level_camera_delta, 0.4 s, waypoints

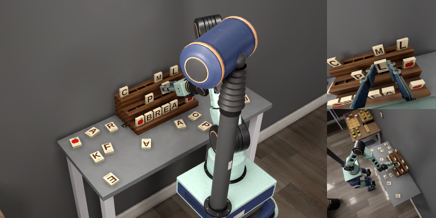R 26 1113 1571, -52 50 69, 79 0 61, 39. Base. Camera 1245, 0 62 78, 100 0 0

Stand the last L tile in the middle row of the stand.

R501503500500500501491 B500500500
